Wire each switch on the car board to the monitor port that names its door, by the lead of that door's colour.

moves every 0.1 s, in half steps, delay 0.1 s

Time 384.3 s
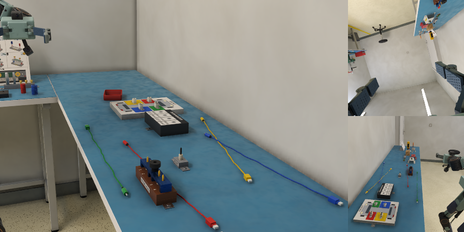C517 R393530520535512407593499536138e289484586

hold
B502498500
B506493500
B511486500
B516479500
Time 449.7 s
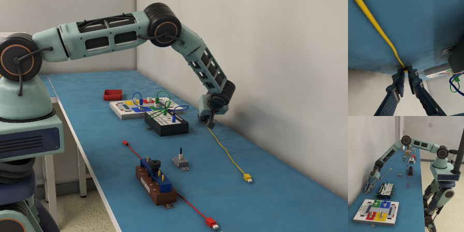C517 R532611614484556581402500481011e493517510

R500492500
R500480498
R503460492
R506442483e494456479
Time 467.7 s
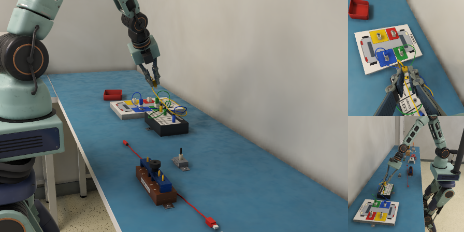C517 R480574613516581556591466523013e443458515

R447526602506488533500
R449532603502488531500
R452540599501488528500
R453546591499488524500
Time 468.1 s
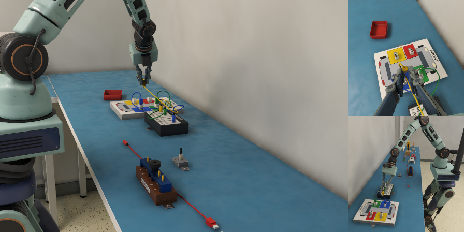C517 R468581638489580559594490531013e457476530

R459548576498490516500
R471546555499492506500
R482540536
R490528519502498500500
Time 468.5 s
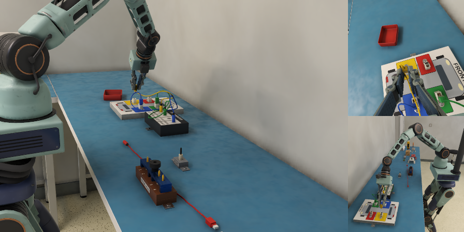C517 R460590652477579556593500538013e459487540

R495512507
hold
hold
hold
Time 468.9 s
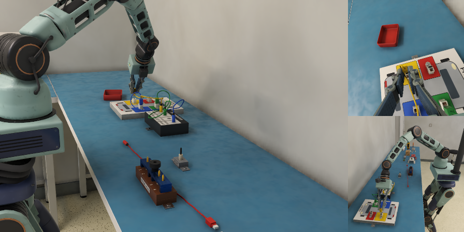C517 R459593655476579557592500539013e459491543

R500502500
R500508500498498500500
R500512500
R500512500
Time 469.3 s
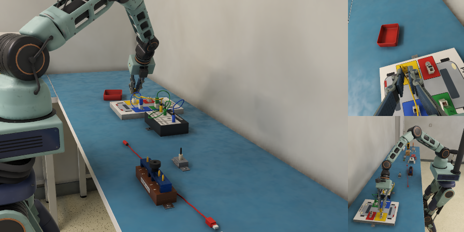C517 R459594654476579556592500540013e459492544

R500508500
R500510500
R500512500
R500508500
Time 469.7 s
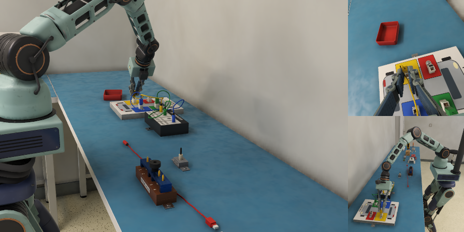C517 R459597654476579556592500539013e460493544

hold
hold
R500514500
R500522500
R500526500
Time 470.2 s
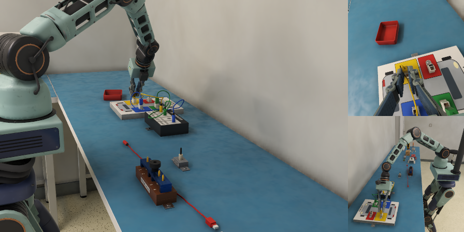C517 R459597654476579556592500540013e461494544

R500530500
hold
hold
R500512502
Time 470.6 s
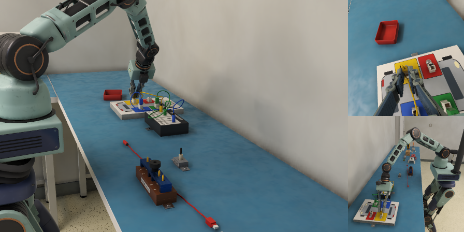C517 R459598654476578557592499540013e461495544

R500498502
R500496502
hold
R500496500
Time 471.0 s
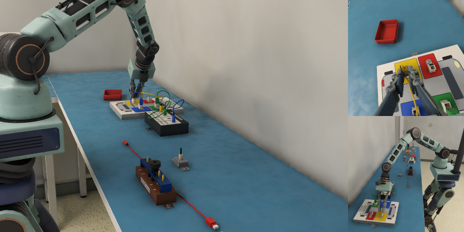C517 R459598655476580556592500540013e460494544

hold
R500496500500500500514
hold
hold
hold
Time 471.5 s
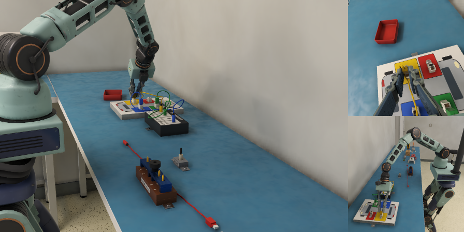C517 R459597655476580556592500540019e460493544

R500502498
R503490490
R506474481
R514452469
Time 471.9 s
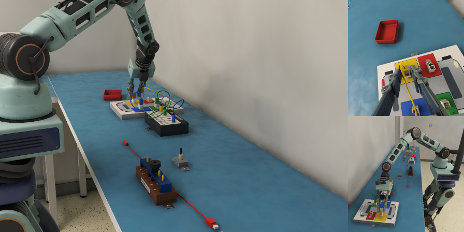C517 R459597654476580556592500540027e460493543

R517436462
R516428464e489446460
R512432469e484452466
R506456483e490470479
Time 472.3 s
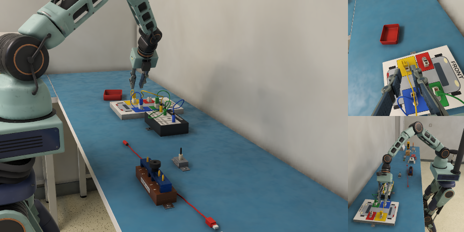C517 R463584646476580556592499539027e459482535

Re499492494
hold
hold
R505496478499512510505
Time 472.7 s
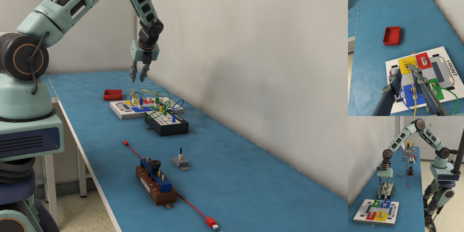C517 R463578644476580556592500540027e458478533

R508492453496526520500
R511490429490538529500
R510492417487550539500
R512496413487554545500
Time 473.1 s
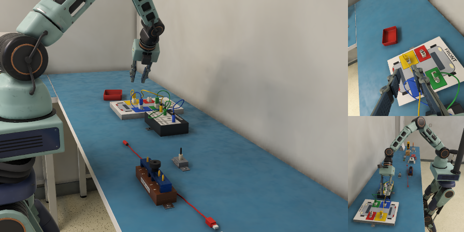C517 R465577635476579557597514522032e459474525

R513498411486554547500
R512500413484554546500e494472451
R512500413484554546500
R512500413484552546500
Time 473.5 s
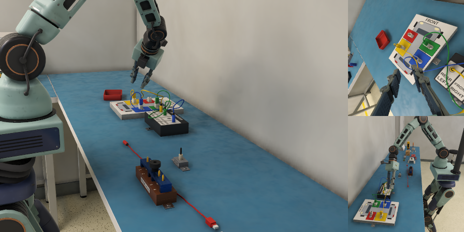C517 R468577615474576560586546480032e459467513

R512502413484552546500
R511504413482550548500
R512506415482550548500
R514508415482550548500
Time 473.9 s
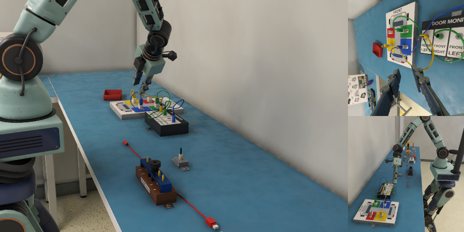C517 R471577593471573562543568441032e457461501

R512508413482550548500
R512510413482550550500
R512512413482548550500
R512514415482546550500
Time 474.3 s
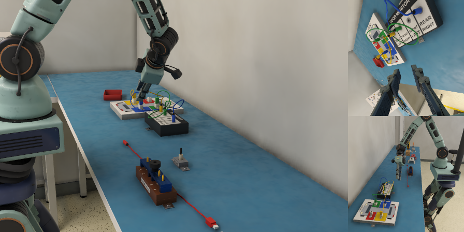C517 R474579576469570564497567426032e457460496

R512516415482546550500
R512520413480546552500
R512524415480544552500
R514528415480544552500
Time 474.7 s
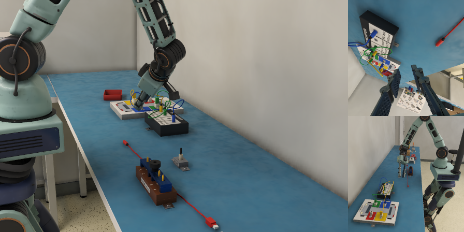C517 R477583557467567567447545428032e460461490

R514534415480544552500
R511538425483538544500
R507540438486526535500
R507538455492514519500
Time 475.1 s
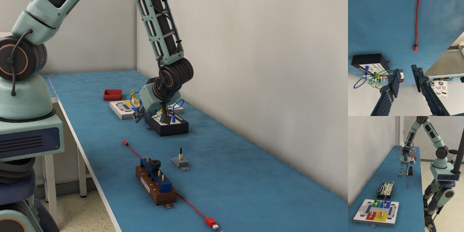C517 R480590538464563569416510447032e468467485

R506532470
R502518486
R500506496
hold
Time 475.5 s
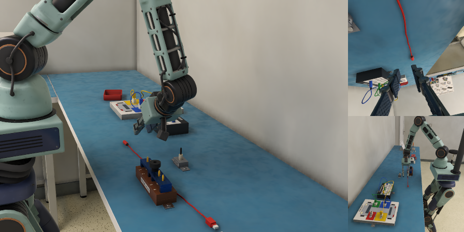C517 R481597531463562569412501453032e474472483

hold
R486504512
R471510527
R455520537
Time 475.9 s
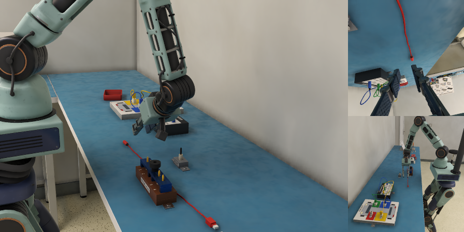C517 R478598534463562569412501452032e474472484

R451532540
R455544539
R463550536
R475544525
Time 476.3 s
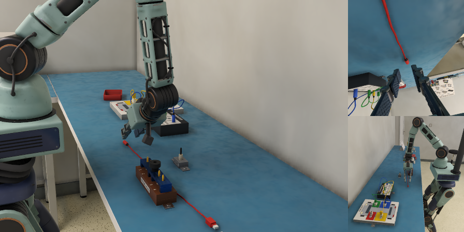C517 R469605541463562569412501452032e477475486

R486532514
R493518507
R498510504
R500506502
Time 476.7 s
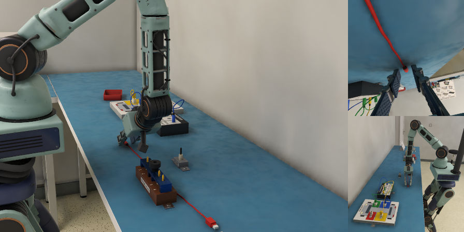C517 R466612545463562569412501452032e482482487

hold
R502502500498500500500
hold
hold
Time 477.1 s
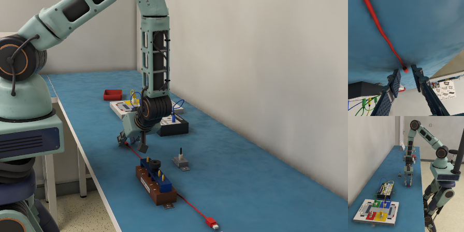C517 R466612545463562569412501452032e482482487

R500502500500500500468
hold
hold
hold
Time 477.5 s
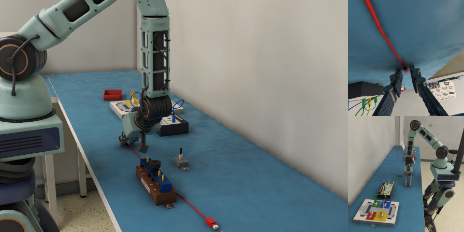C517 R466612545463562569412501452015e482482487

hold
hold
R500498500
R502486498
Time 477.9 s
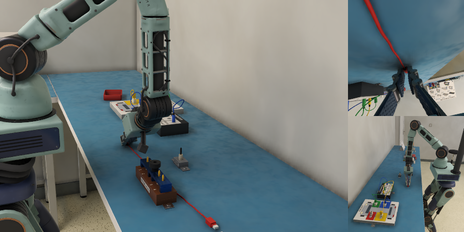C517 R466612545463562569412501452010e482482487

R502472496
R505452489
R508442485
R505460489
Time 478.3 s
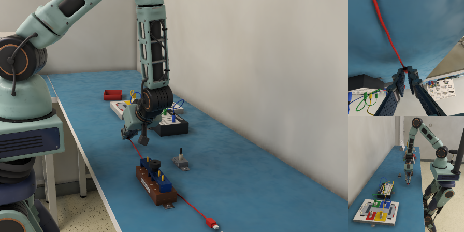C517 R467604543463563569412501452010e477476487

R502488496
hold
hold
R503478506499498488500
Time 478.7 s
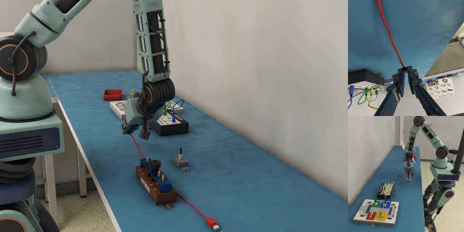C517 R468601542463562569412501452010e474472487

R508454515497496473500
R512440522493492459500
R513440526492488449500
R515446528490486446500
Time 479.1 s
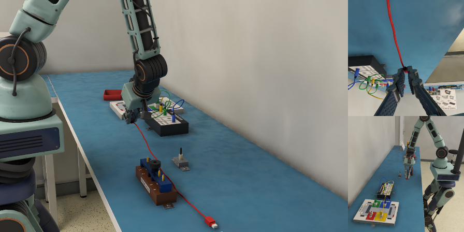C517 R470591546476572565417520448010e460461488

R515452530490484446500
R516458532488482446500
R518464534486482446500
R522466539486482446500
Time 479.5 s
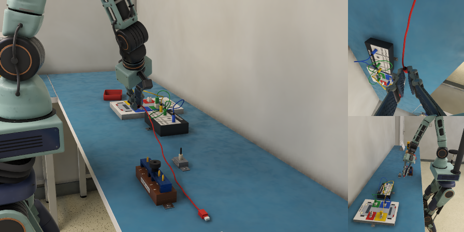C517 R473580553501582557438545436010e435449489

R523470543484482448500
R527476548480484449500
R532480552476484451500
R534490556469486454500
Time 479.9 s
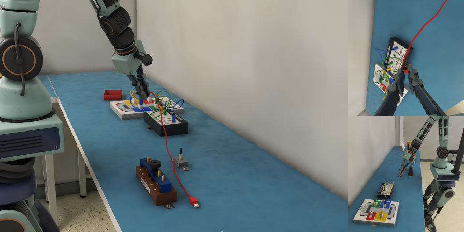C517 R478574563528584547468554422010e422447490

R537496561467488458500
R537506565462492463500
R537520563457498469500
R537536563455502474500
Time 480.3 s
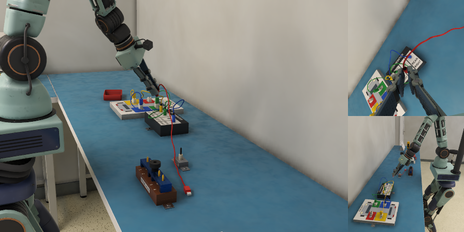C517 R485575576550582527489537408010e430450501

R535550561454506478500
R530560550463506486500
R526564537473506491500
R520554520484504496500
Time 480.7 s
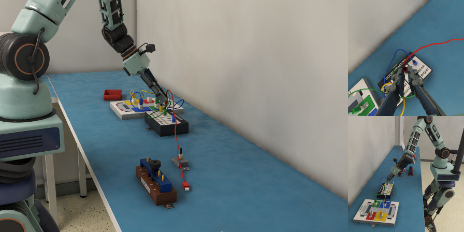C517 R492588590561579497487506401010e448470531

R513540510494502499500
R506520503
hold
hold
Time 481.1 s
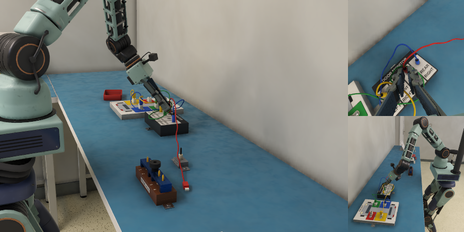C517 R494593591561579494486503401010e450475535

R502500500
R502502500
R502506500
R502512500502500500500
R500512500
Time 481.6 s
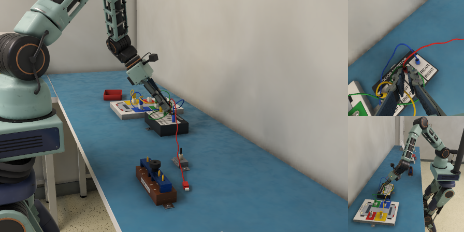C517 R494594591561579494486503401010e451475535

R500510498
R500508500
R500512500
R500518500
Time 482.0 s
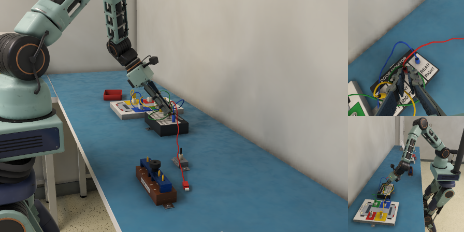C517 R494596591561579495486504401010e451476536

R498522500
R498524500
R500528500
hold
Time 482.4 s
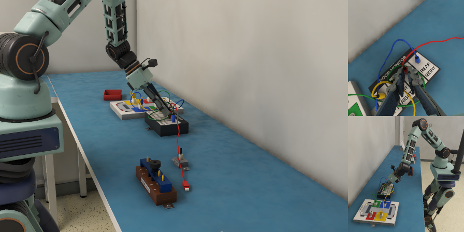C517 R494598591563578495486505401010e451478538

hold
hold
hold
R500508500
R500498500
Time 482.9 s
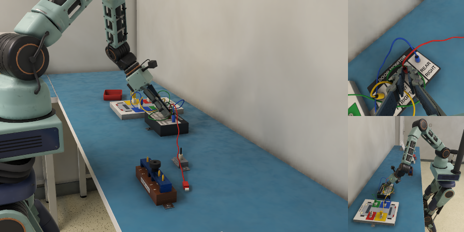C517 R494599591563578495486504401010e451478538

R500496500
hold
hold
R500496500500500500517
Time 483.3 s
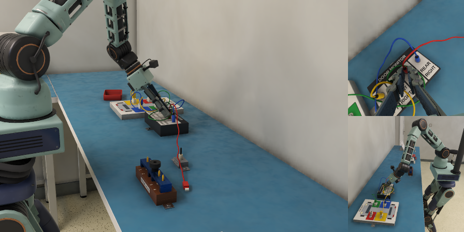C517 R494599591561579495486504401010e452478537

hold
hold
hold
hold
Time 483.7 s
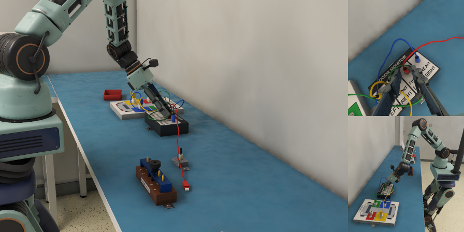C517 R494598591561579495486504401028e452477537

hold
R494496499
R486484500
R473464503
R461444505
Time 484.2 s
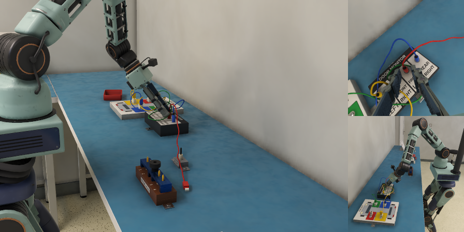C517 R493597591561579495486504401028e451476536

R459430505
R463426506
R473442503
R488474501
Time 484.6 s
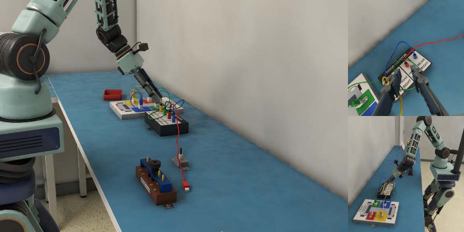C517 R484583592561579495487504401028e445468531

hold
hold
hold
R504496482508516499505
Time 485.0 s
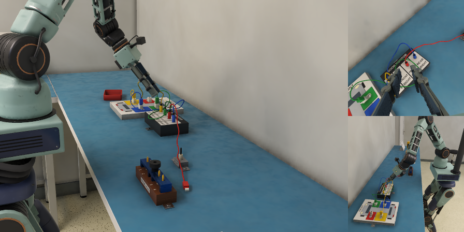C517 R483579592561579495486504401028e443467530

R509494463517532496500
R512492447523548493500
R513492441529558491500
R513494441533562492500
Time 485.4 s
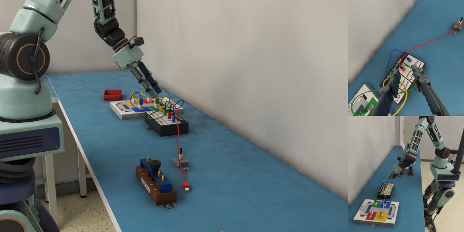C517 R484578585561578490465516408033e442464527

R515494439533564490500
R515496441533564490500
R513498443532564488500
R513500441532564486500
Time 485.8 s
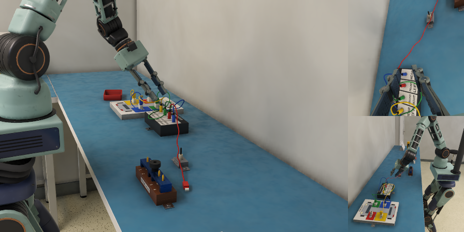C517 R488577572560578481430540441033e440461523

R513500443530564485500
R513500445530562485500
R513500445530564483500
R513500445528564481500
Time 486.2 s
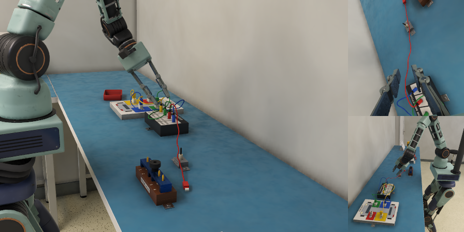C517 R491577558556578471418558497033e438459520

R513502443526564481500
R515502445526562481500
R515502445527562479500
R512504447525564477500
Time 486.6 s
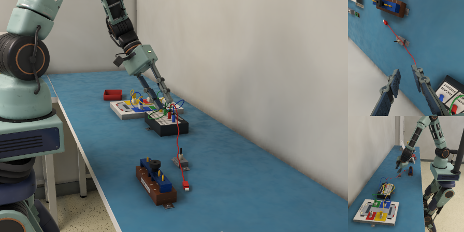C517 R494577547551577463434563541033e438458518

R512504447525564477500
R512504447523562477500
R512504447521562474500
R512506449521562474500
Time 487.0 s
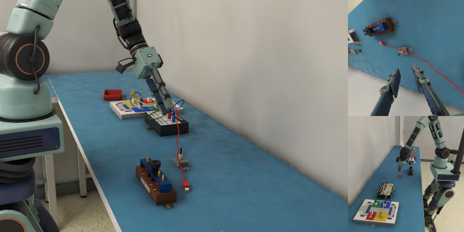C517 R497578535545577455474560576033e439458517

R514508449521562474500
R514508449519564472500
R514508451517564472500
R512510451515562472500
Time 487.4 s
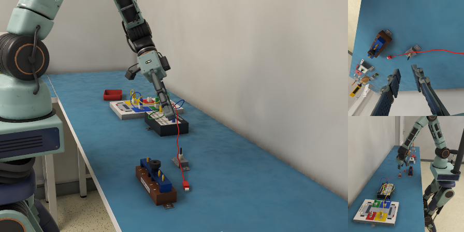C517 R500580522535577447532544584033e442459517

R512512447514564469500
R512514449512562469500
R512514451512562469500
R512516451510562469500
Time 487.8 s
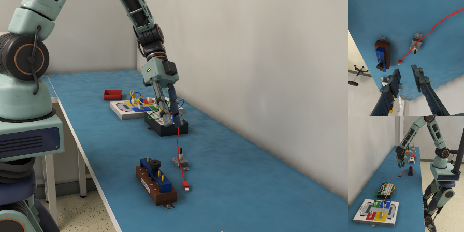C517 R503583511525576441576523561033e445461518

R514520451508562469500
R511524455505556474500
R511526459502546480500
R510528465499530488500
